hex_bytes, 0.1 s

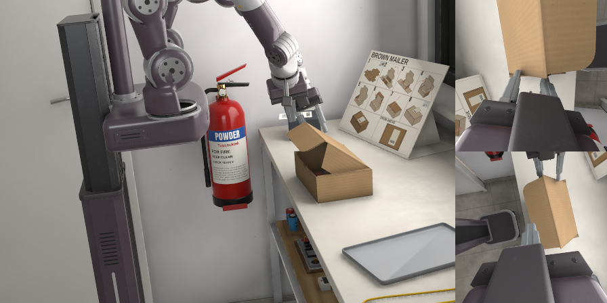R 124 450 1691, 9 87 48, 99 -13 6, 0. L 205 550 1853, 26 91 -33, -93 33 15, 42. Base. Camera 676, -3 30 95, 100 10 0

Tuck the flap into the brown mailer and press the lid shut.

88D8138997C78077F3FFF8008008008008008008D0800800800
